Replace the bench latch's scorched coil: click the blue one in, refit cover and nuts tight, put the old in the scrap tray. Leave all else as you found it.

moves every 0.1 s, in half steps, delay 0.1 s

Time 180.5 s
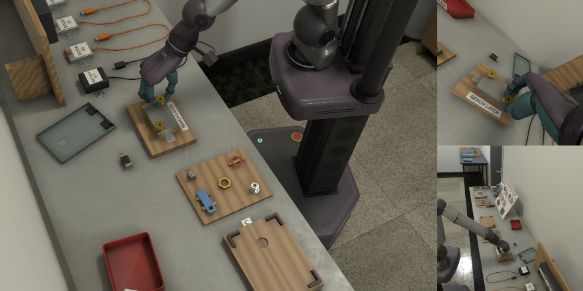C553 R477736461501600500413501451016t515531624i524561625m506563625r490543555l478542551e562629506

R499500504502548501500
R499500504502548501500
R499500504502550501500
R499500504502560501500
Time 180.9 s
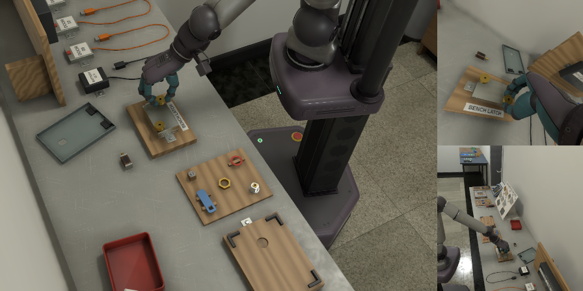C553 R477736461501600499402501478016t515531624i524561625m506563625r490543555l478542551e566629499

R498500506502580501500e525518420
R498498506502600501500
R498498506501616503500
R500498504502628501500
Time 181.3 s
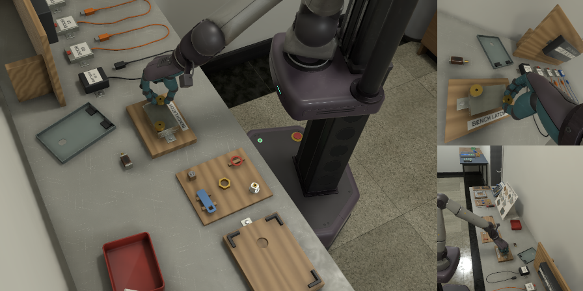C553 R477736461501600499404501526016t515530624i524561625m506562625r490543555l478542551e570632487

R500500504502634501500
R502500505500638500500
R503500503501638498500
R503500503501638498500
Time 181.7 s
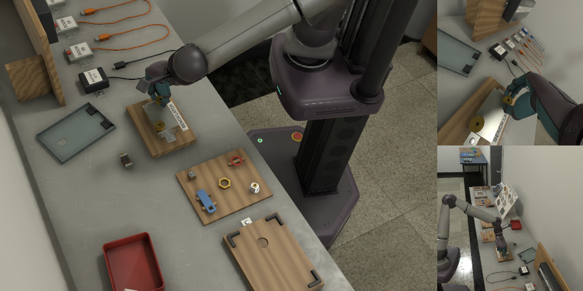C553 R477736461499600499451500587016t515529624i524560625m506562625r490543555l478542551e570642466

R503500503499638497500
R504500501499638497500t502514496i499497499m500494497
R504500501497638497500
R504500501497630497500t502510498i499498499m500495498
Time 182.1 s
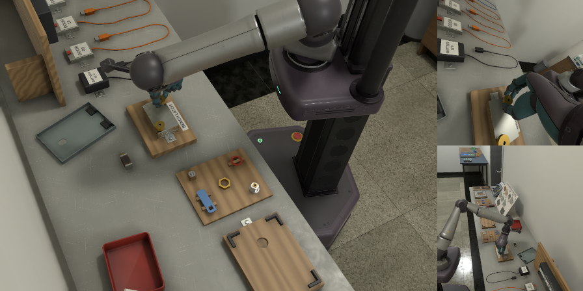C553 R477736462498600500531500595016t515530624i524560625m506562625r490543555l478542551e556656452

R502500501498592495500t500503499i500499499m500498499
R502500501498542495500t500499500i500501500m500501500
R503500499497474497500t500497500i500503500m500503500
R503500499498416499500t500495500i500505500m500505500
